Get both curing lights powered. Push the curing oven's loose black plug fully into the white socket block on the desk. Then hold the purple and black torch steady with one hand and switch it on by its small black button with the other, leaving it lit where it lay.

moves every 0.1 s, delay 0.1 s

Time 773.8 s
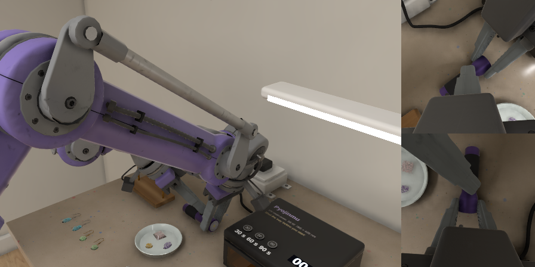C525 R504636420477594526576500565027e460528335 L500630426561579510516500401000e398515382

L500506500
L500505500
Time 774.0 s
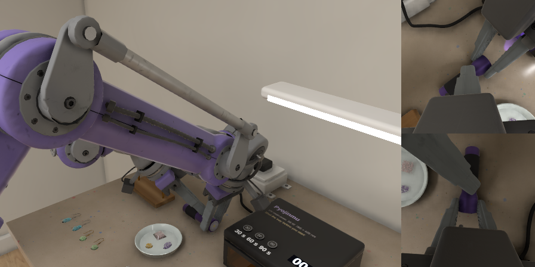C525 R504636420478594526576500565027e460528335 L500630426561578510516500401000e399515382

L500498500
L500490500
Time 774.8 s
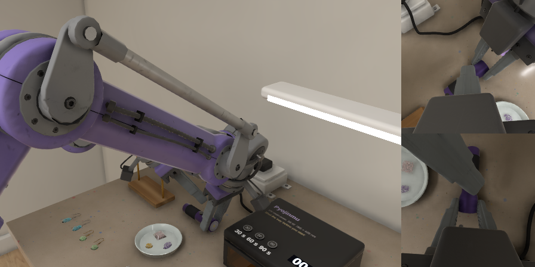C525 R504636420477594526576500565027e460528335 L500623426561579510516500401000e394512379

R500500500500500500520
hold
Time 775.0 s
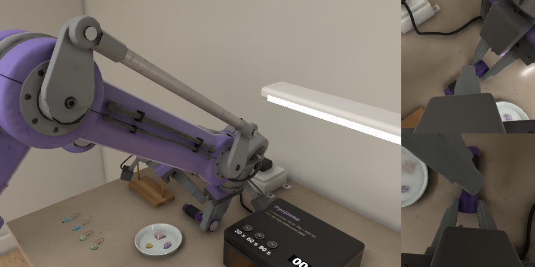C525 R504636420477594526576500565027e460528335 L500623426561579510516500401000e394512379

hold
hold
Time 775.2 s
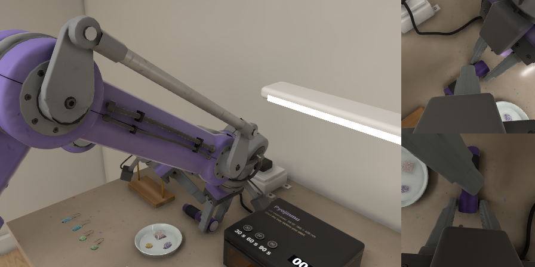C525 R504636420477594526576500565043e460528335 L500623426561579510516500401000e394512379

R500498500 L500499500
R500491499 L498495500
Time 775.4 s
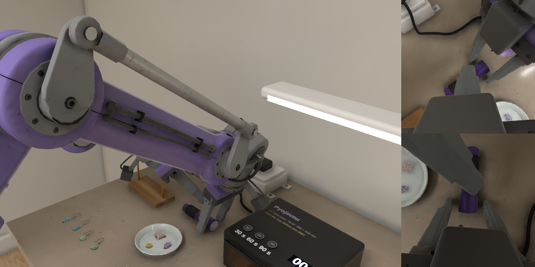C525 R504636420477594526576500565047e460528335 L500623426561579510516500401000e394512379

R501482499 L495489499500500500540
R502473498 L493484499
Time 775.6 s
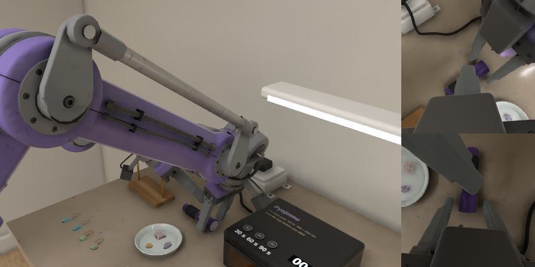C525 R504634420477594526576500565047e460527334 L500622426561579510516500401000e393512379

R502466496 L492480499
R504462495 L492479498
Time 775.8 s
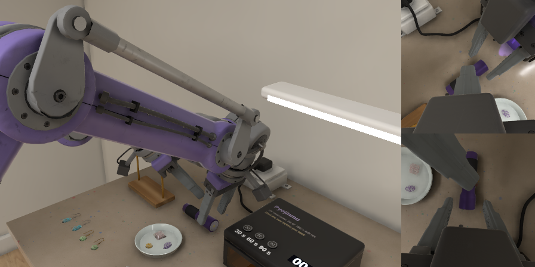C525 R504628420477594526576500565047e458525333 L499618425561579510516500401005e390510377

R505462495 L492480498
R504468495 L493484499
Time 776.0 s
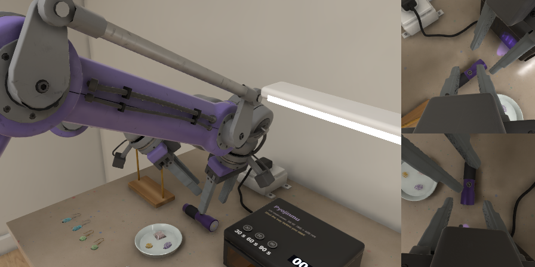C525 R505620419477594526576500565047e456522330 L497614425561579510516500401033e387509375

R503476496 L495488499
R502487498 L497493499
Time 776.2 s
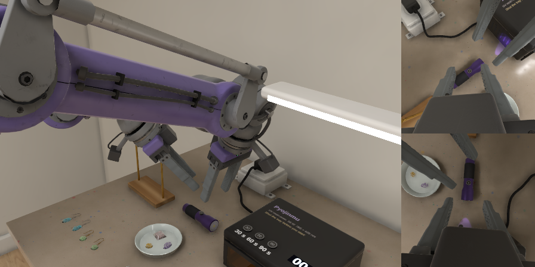C525 R506612417477594526576500565047e455520328 L495610425561579510516500401040e384507373

hold
R500500500
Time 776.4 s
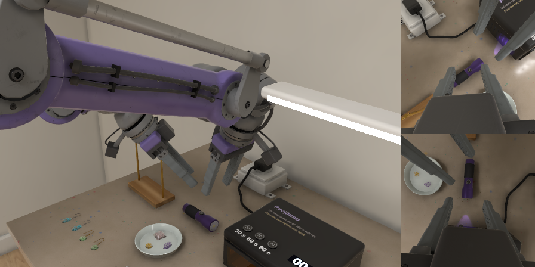C525 R506609417477594526576500565047e454519327 L494608425561579510516500401040e382507372

hold
hold
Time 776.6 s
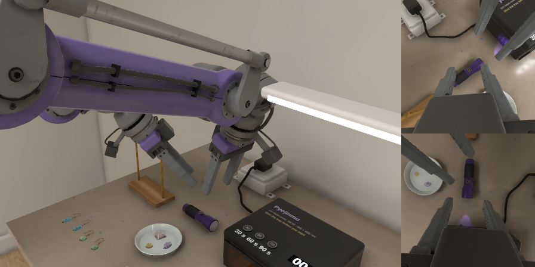C525 R506609417477594526576500565047e454519327 L494608425561579510516500401040e382507372

hold
hold
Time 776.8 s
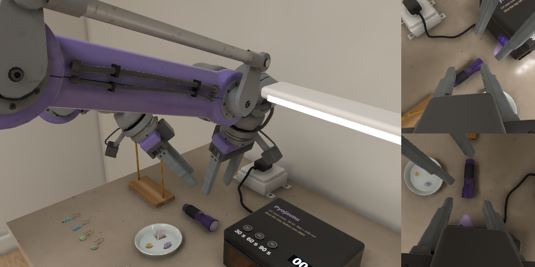C525 R506609417477594526576500565047e454519327 L494608425561579510516500401040e382507372

hold
hold
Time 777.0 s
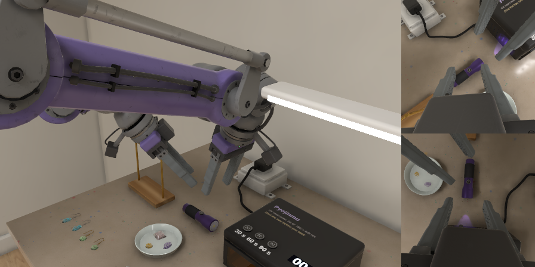C525 R506609417477594526576500565047e454519327 L494608425561579510516500401040e382507372

hold
hold
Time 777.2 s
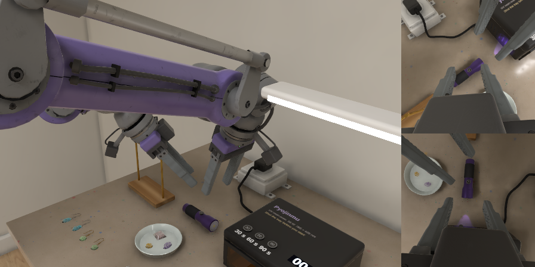C525 R506609417477594526576500565047e454519327 L494608425561579510516500401040e382507372

done
